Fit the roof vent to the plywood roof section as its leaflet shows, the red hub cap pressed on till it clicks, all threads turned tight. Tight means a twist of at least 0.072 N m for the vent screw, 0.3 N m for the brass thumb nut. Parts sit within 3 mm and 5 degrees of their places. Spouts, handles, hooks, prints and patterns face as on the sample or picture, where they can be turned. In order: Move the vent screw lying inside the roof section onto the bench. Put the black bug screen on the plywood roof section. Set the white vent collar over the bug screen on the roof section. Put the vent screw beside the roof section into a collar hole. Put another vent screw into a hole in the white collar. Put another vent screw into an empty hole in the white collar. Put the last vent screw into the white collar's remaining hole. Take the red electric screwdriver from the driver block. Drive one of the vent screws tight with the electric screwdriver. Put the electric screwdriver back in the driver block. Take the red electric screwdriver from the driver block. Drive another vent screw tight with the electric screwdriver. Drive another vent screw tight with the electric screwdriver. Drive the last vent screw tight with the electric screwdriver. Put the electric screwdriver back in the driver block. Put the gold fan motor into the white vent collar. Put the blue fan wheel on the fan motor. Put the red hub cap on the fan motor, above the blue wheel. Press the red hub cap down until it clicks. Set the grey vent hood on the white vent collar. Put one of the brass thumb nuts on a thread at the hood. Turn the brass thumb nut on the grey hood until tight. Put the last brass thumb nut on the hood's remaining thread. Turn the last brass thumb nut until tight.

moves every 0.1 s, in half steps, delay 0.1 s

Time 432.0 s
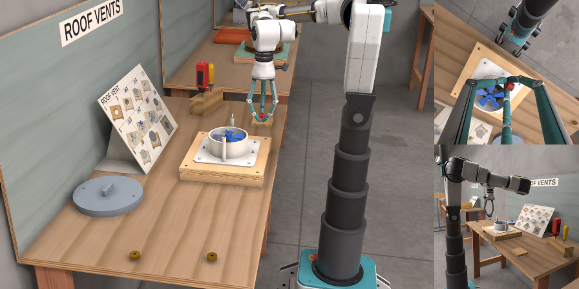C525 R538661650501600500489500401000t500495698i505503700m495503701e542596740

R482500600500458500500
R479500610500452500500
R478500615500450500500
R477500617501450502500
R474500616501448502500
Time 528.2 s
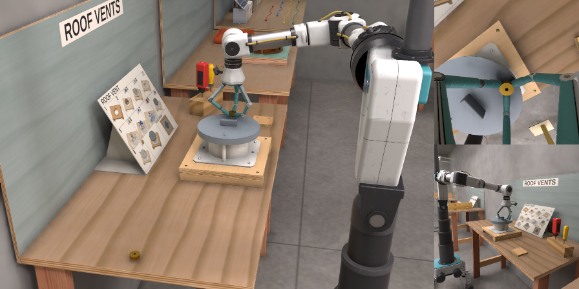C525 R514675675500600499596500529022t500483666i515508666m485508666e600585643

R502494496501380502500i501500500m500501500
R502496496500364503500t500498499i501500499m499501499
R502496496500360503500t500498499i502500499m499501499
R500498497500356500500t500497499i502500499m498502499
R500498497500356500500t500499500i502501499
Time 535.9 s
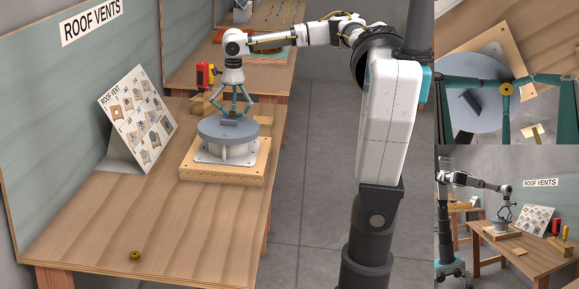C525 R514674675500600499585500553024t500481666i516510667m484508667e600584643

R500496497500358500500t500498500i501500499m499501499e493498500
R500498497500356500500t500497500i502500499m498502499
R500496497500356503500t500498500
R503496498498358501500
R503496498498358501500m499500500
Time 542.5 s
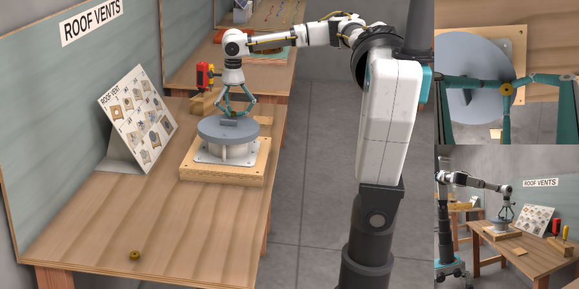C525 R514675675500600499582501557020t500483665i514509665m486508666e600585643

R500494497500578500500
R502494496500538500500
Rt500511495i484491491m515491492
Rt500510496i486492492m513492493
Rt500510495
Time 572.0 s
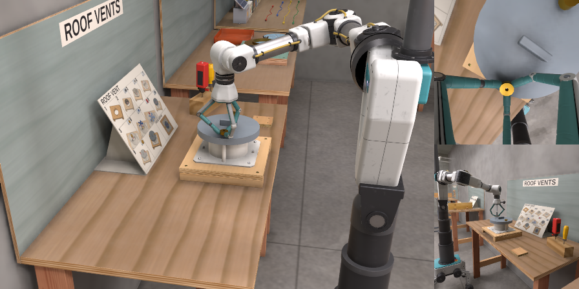C525 R506674633499600501595501468021t500484666i515508666m486509666e596583644

R505496496500642500500
R505496496501642502500i484492491
R505496496500644503500
R505496496500644503500
R505496496500644503500e503498500
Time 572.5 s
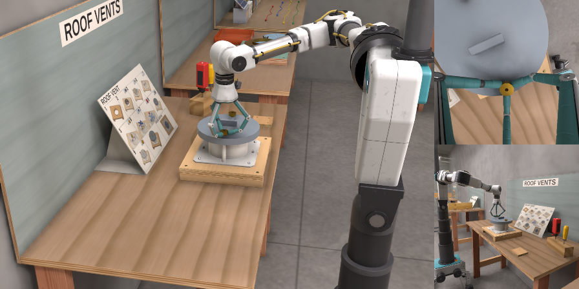C525 R506674633500600501526501404021t500484666i515508666m485509666e596584643

R504496495498644501500
R502496496498644501500m515492492
R502496496500644503500
R502496496501644502500
R502496496501644502500t500511494
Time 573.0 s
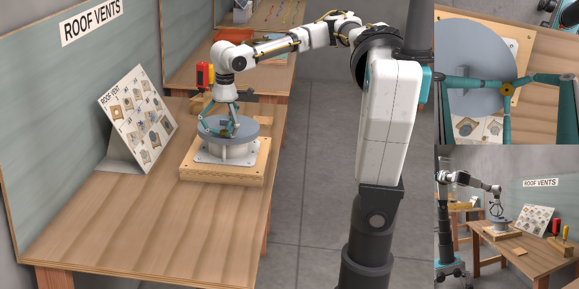C525 R506674633500600501433500426021t500484666i515509666m485509666e596584643

R502496496498642501500i485492492e500498500
R502496496500642503500
R502496496500642503500
R502496496501644502500
R502496496498644501500
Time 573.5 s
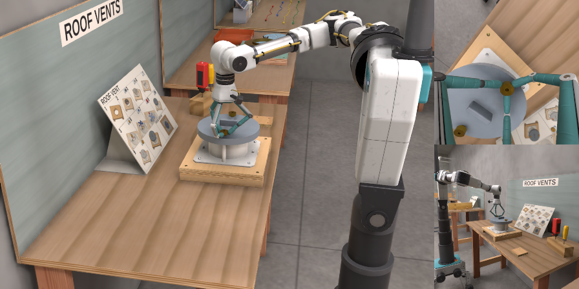C525 R506674633499600501401499515021t500484666i515509666m485510666e596584643

R500496497498642501500
R502496499498642501500e501494502
R502496499501642502500
R502496499501644502500t500510495i485493492m514491492
R503496498501644502500
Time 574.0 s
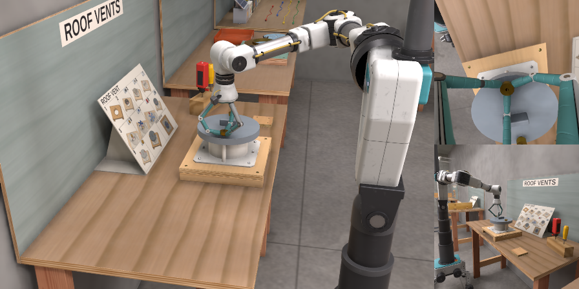C525 R506674633500600501450499586021t500484666i515509666m486510666e596583643

R503496498500644503500
R503496498498642501500
R503496498498642501500
R503496498498636501500
R503496498501598502500
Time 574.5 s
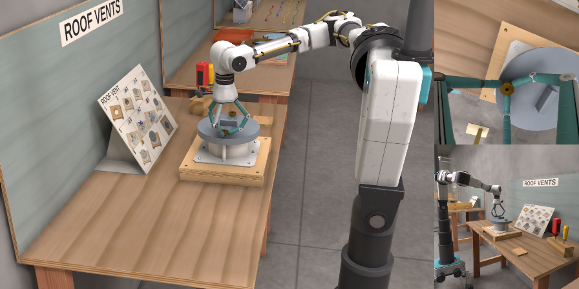C525 R506674633500600501545500589021t500484666i515509666m486509666e596584643

R503496498501556502500
hold
R503496498500508500500
Rt500510495m513492492
hold
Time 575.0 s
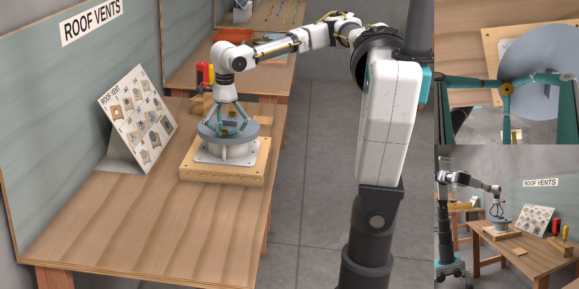C525 R506674633500600501572500569021t500484666i515509666m486509666e596584643

hold
R503496498500454500500t500505498i492497497m507496497
R503496498500410500500t500500499i499500500m501500500
R503496498500374500500t500499500i501500500m500501500e503494500
R503498498502362499500t500499500i501500500m499501500
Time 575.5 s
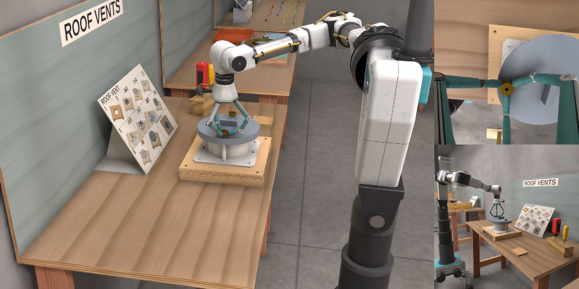C525 R506674633500600501551500586023t500482666i516510667m484509667e596584643

R503498498502358499500t500499500i501500500
R503498498502358499500t500498499i502501499m498502499
R502498496500356500500t500497499i503501499m497502499
R500496497500356500500m498502500
R500496497500356500500
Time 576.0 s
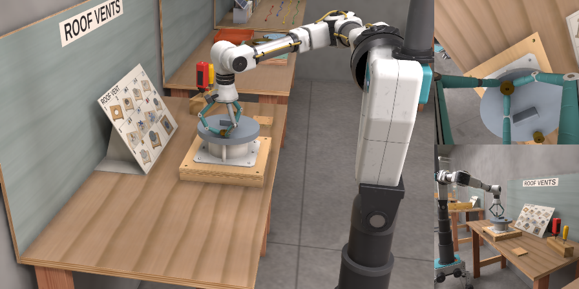C525 R506674633499600501447499585031t500478666i519511667m481511666e597584643

R500496497502356499500t500499501i501500501m499500501
R500498497502356499500e498494501
R502498496502356499500t500499501
R502496496502356499500
R503496498500356497500
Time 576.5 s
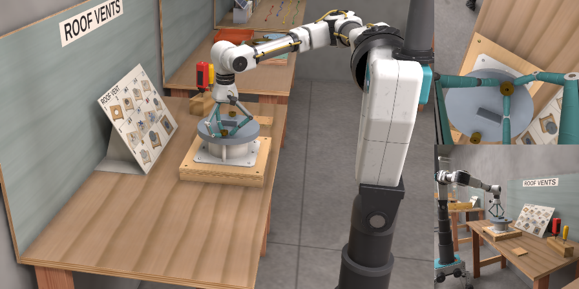C525 R506674633499600501401499511033t500477667i521511667m480511667e596583643

R503496498500356497500
R500498497502356499500
R500498497502358499500
R500498497502358499500
R500496497502356499500
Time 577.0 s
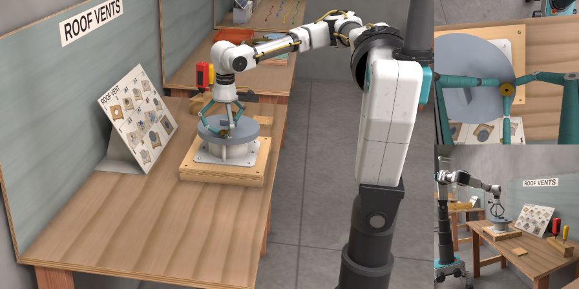C525 R506674633500600501437500423033t500477667i521511667m480511667e596583643

R500496497502356499500e498492501
R502496496500356500500
R503496498500356500500
R503498498502356499500
R503498498502356499500
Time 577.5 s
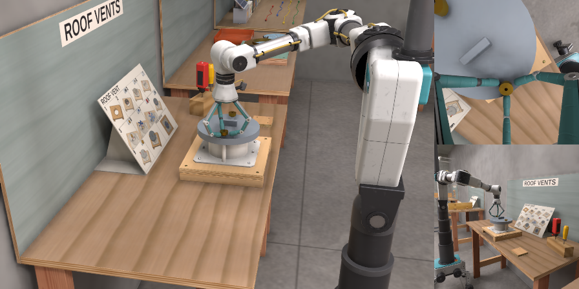C525 R506674633499600501531501405033t500477667i521511667m480511667e596583644

R500498497502356499500
R500498497502356499500
R500498497502358499500
R502496496502364499500
R502496496500402500500
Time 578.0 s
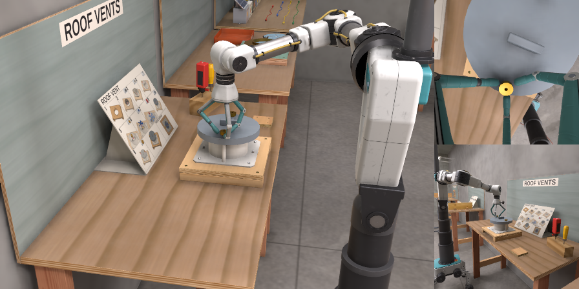C525 R506674633500600501597501475033t500477667i521511667m480511667e596583644

R502496496500444500500
hold
R502498499
hold
hold
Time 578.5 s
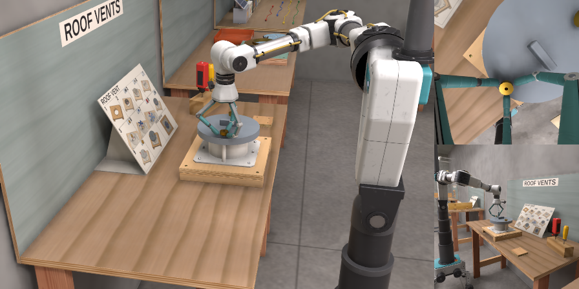C525 R506674633499600501600501508033t500477667i521511667m480511667e596583644

hold
Rt500504500i495498500m504498500
hold
Rt500504500i496498500m504498500
Rt500502499i497498499m502498499
Rt500513492i485491490m515491491
Rt500523484i474485480m526485481
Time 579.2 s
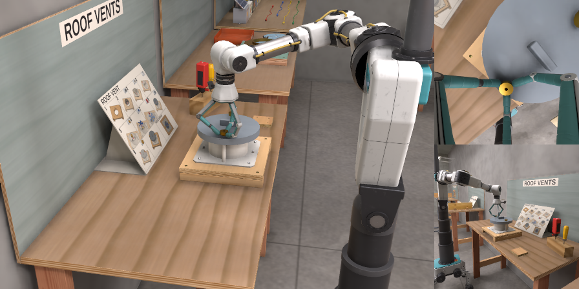C525 R506674633499600501600501508024t500481667i516509667m484509667e596583643

R500496497500524500500t500525482i472484478m528484478
R502494496500566500500t500522485i474485482m525485482
R502492496500606500500t500520488i475486484m523485484
R503492498501630502500e503496500
R503492498501638502500t500519488i476487484m522485485e503494500
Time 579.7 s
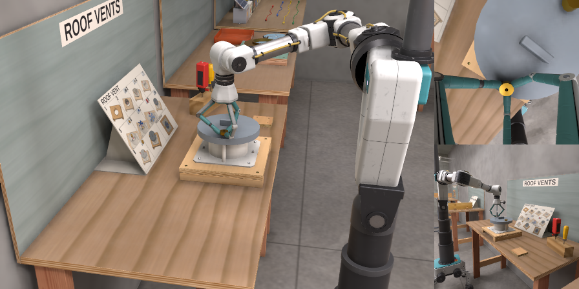C525 R506675633500600501596500472020t500483664i514508665m487509665e596584643

R502492496500642503500i476487485m522486485e503494500
R502494496500644503500
R503492498500644503500
R503492498501644502500
R503492498501644502500
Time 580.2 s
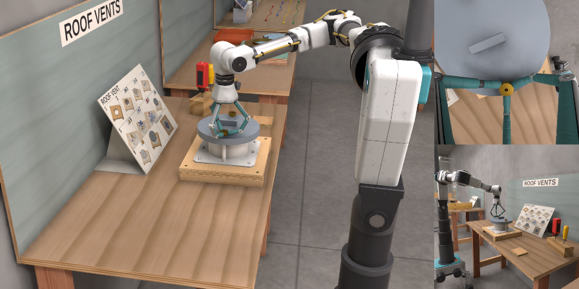C525 R506675633500600501529501404020t500483664i514509665m486509665e596583644

R502494496500644500500t500518489i478486485
R503492498500644503500
R503492498500644503500
R503492498500644503500i477487485
R503492498498644501500t500518490e498492501
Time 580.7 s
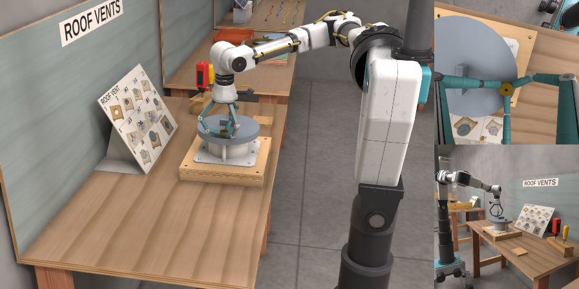C525 R506675633500600501443500418020t500483664i514508665m486509665e596584643

R503492498498644501500e500494500
R503492498500644500500e500498500
R503494498501644502500e500500500
R503494498501644502500t500517490i478487485m521486485
R503492498501644502500
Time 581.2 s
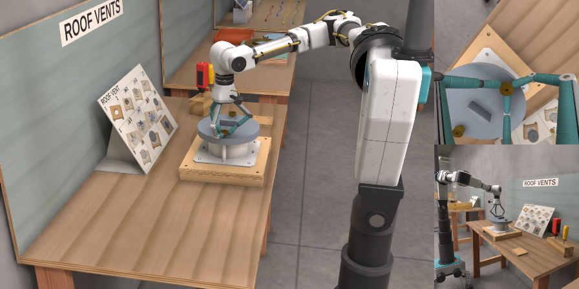C525 R506675633500600501400500504020t500483664i514509665m486509665e596583643

R503492498500644503500i478488486m521487486
R502492496500644503500
R504492495500644503500
R502492496500644503500
R502492496498644501500
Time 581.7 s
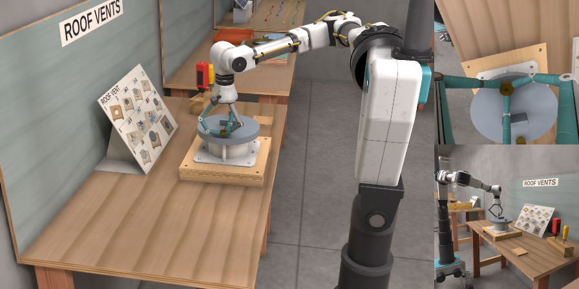C525 R506675633500600501458499591020t500483664i514509666m486509665e596584643

R502492496498644501500
R502492496498644501500e500498500
R502492496501644502500t500516491i479488486e498492501
R502492496501620502500e500496500
R502492496501578502500e503498500
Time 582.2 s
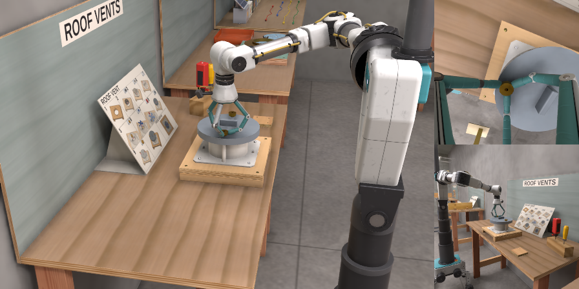C525 R506675633500600501553500584020t500483665i514509666m486509665e596584643

hold
hold
hold
hold
R502492496500456500500t500512493i483491490m516490490
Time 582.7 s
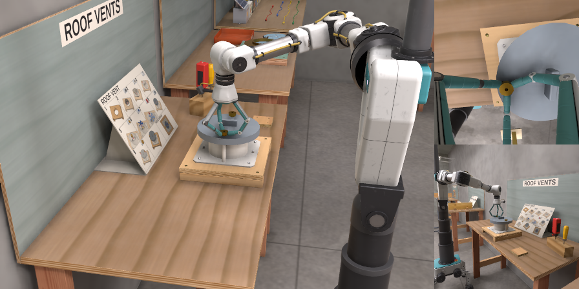C525 R506675633500600501572500569020t500483665i514508666m486509665e596584643

R502492496500410500500t500504498i494497497m506496497
R502492496502376499500t500499500i500499500m501500500
R502494496502362499500t500499500i501500500m500501500
R502496496502358499500t500499499i501500499m500501499
R502496496500356497500t500498499i501500499m499501499
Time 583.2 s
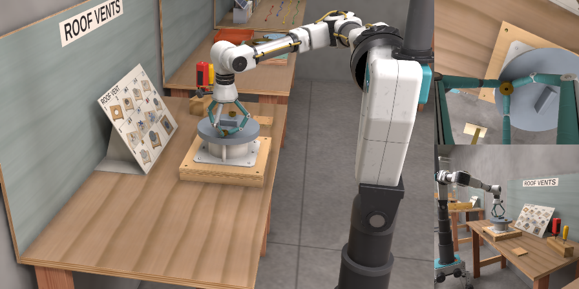C525 R506674633499600501515499599025t500481665i516510667m484509667e596584643

R502498496500356497500i502500499m499502499
R502498496502356499500e498492501
R503498498502358499500t500501500
R502496499500358500500
R502498499500356497500t500500501i501501501m499500501
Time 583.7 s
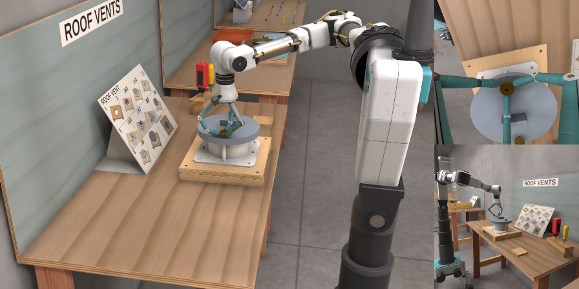C525 R506674633499600501432499573029t500479664i518510666m483511666e596583643

R502498499500356497500t500498502i502501501m498500501
R502498496502356499500
R502496496500356500500m498501501
R502496496500356500500t500499501i501500501
R502496499502356499500t500499501
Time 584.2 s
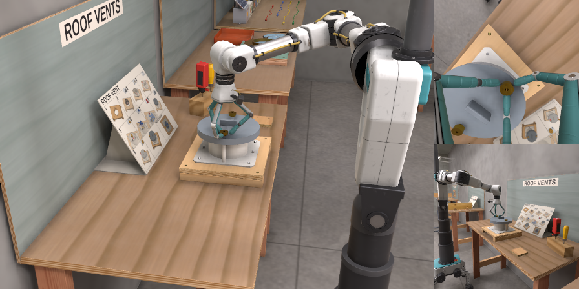C525 R506674633499600501404500472032t500478666i520511667m480512667e596583643

R500498497502356499500t500499501
R500498497502356499500
R500498497502356499500
R503496498502358499500e500496500
R503496498502358499500
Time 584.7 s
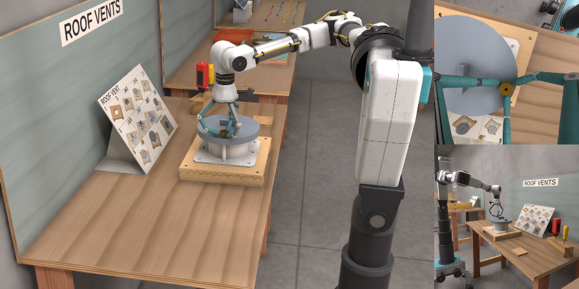C525 R506674633499600501472501404034t500477668i520511668m480512667e596584643

R502496496502356499500
R500498497502356499500
R500498497502356499500
R502498499502356499500
R503496498500356497500e498494501
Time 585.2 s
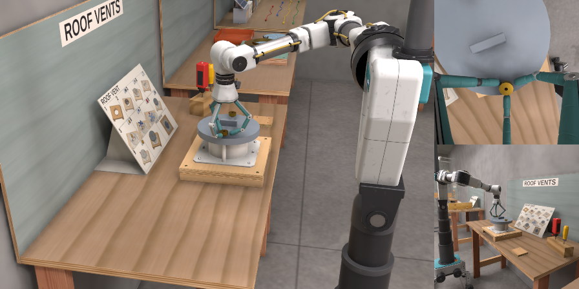C525 R506674633500600501565501424034t500477668i520511668m480512667e596584643

R503496498499356498500
R500496497500364500500
R500498497500402500500
R502498496500444500500
hold
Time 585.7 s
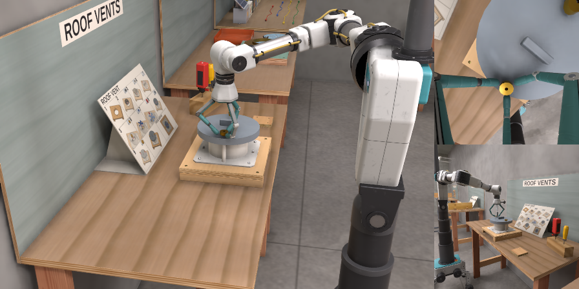C525 R506674633500600501600500502034t500477668i520511668m480512667e596583644

hold
hold
hold
Rt500505500i495498500m504497500
R502498499
Rt500505500i495498500m504497500
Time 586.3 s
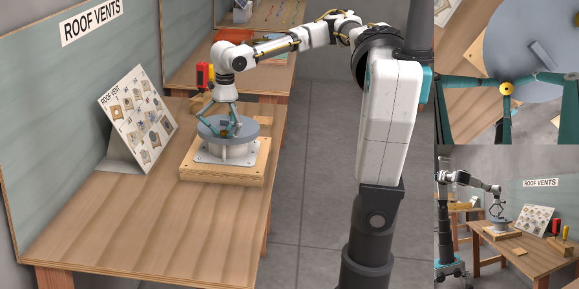C525 R506674633500600500600500508028t500480668i518510668m482510667e596583644

Rt500505497i494496497m505497497
Rt500516489i482489488m518490488
Rt500524482i473484479m527485480
R502496499501524502500t500521485i476485482m523486483
R503494498501566502500t500519488i478487485m521487486
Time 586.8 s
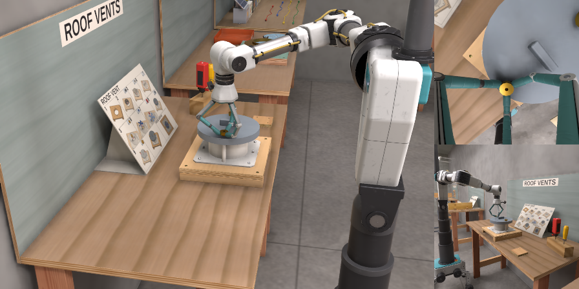C525 R506675633500600500600500508021t500483665i515509666m486509665e596583643

R503494498501606502500t500517489i479487486m520487487
R503494498500630500500
R503494498498640501500t500517490
R503494498500644503500
R503494498500644503500t500518489i478487486m521487487e503496500
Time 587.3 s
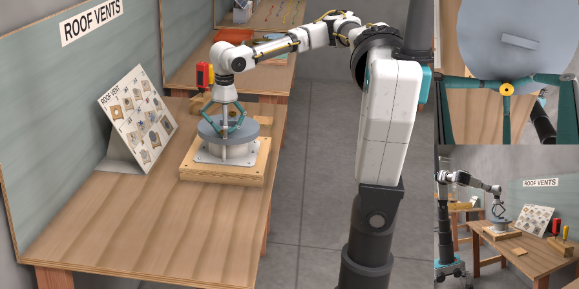C525 R506675633500600500578500437021t500483665i515509665m486508665e596584643

R503494498501644502500
R503494498501644502500
R502494496501644502500
R502494496500644503500
R502494496500644503500t500517490i480487487m521488487
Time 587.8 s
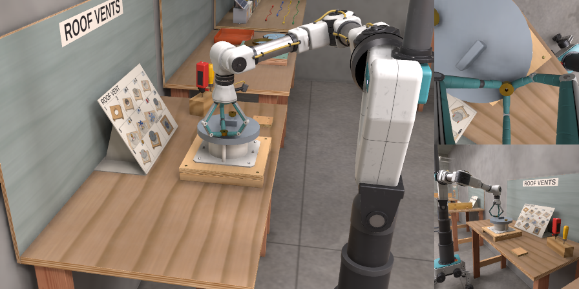C525 R506675633500600501489501401021t500483665i514509665m485508665e596584643

R503494498500644503500
R503494498498644501500
R503494498498644501500e498494501
R502494496500644500500
R502494496501644502500
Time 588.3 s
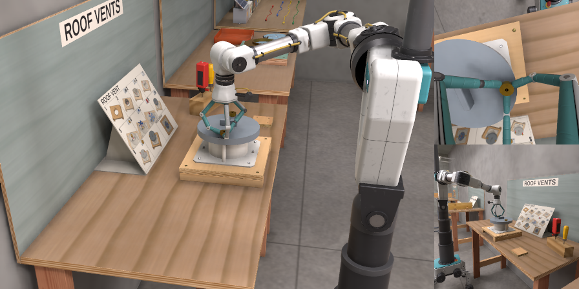C525 R506675633500600500415500447021t500484665i514509665m485509665e596584643

R502494496501644502500
R503494498500644503500
R503494498500644503500
R503494498498644501500
R502494496498644501500
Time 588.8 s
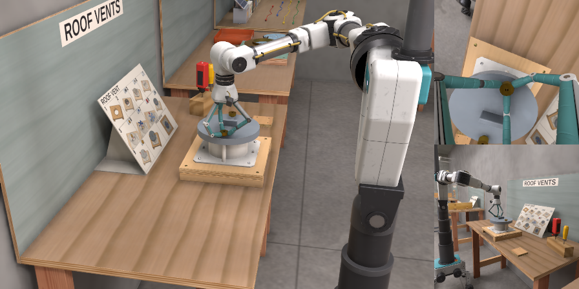C525 R506675633499600501414499551021t500484665i515509666m486509665e596584643

R502494496500644500500t500516491m520488487
R502494496501644502500
R503494498501644502500e500498500
R503492498500642503500
R503492498500644503500
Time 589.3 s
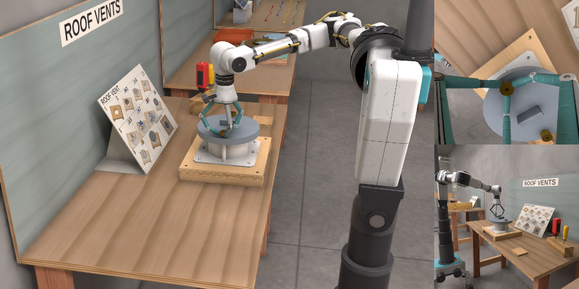C525 R506675633500600501497499600021t500483665i515509666m486509665e596584643

R503494498500644503500
R502494496500620500500
R502494496500578500500
hold
Rt500516491m519488488
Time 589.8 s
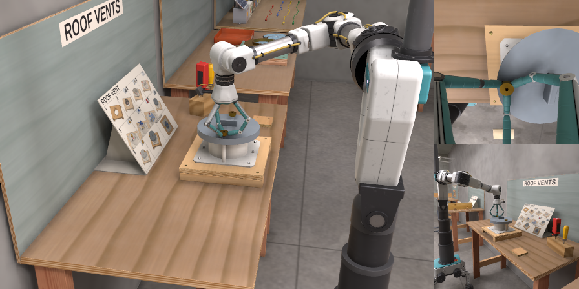C525 R506675633500600501570499571021t500483665i515508666m486509665e596584643

hold
hold
R503494498500456500500t500512494i484491491m514491492
R503494498500410500500t500504498i494497498m505497498
R503494498500376500500t500499500i500499500m501500500e501490502
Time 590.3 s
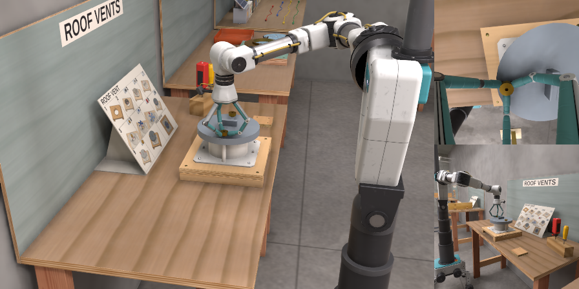C525 R506675633500600501564500576021t500483666i514509666m485508666e596585643

R502494496500362500500i501499500m500501500
R502494496500358500500t500499499i501500499m500502499
R500496497502358499500t500498499i502500499m499502499
R500498497502356499500t500498499i502500499m499502499
R500498497502356499500t500498500
